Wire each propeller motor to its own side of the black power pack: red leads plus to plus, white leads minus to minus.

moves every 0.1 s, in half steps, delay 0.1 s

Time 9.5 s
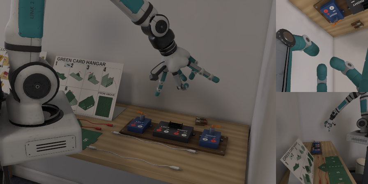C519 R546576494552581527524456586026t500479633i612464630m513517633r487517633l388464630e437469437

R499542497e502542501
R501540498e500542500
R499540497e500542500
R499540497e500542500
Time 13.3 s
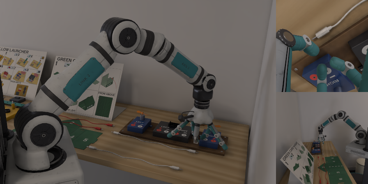C519 R564642512500600500539500592026t500479633i612464630m513517633r487517633l388464630e486531467

R513492475494524493500
R525488461492540490500
R534488450490554484500
R540496441489562480500
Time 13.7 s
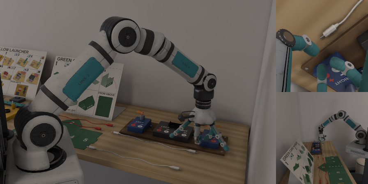C519 R567641508504600496554501584026t500479633i612464630m513517633r487517633l388464630e486530465

R537510442490562478500
R534522450492554479500
R527528460495542482500
R515526476496524489500
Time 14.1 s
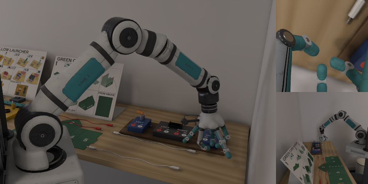C519 R576643496514598485584496554026t500479633i612464630m513517633r487517633l388464630e488531464

R503520488498510495500
R500508496
R498502495
R495500491
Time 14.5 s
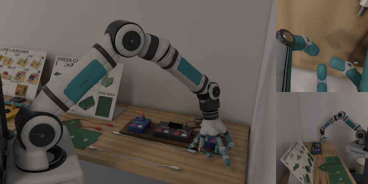C519 R578647493518597482590492544026t500479633i612464630m513517633r487517633l388464630e490533464

R493498486
R491496476
R489496471
R491490476
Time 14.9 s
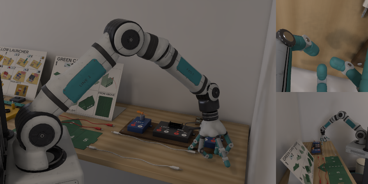C519 R577647490518597482590492544026t500479633i612464630m513517633r487517633l388464630e489531463

R492482488499498502500
R491474505500490504500
R485472519502476510500
R474480537506460516500
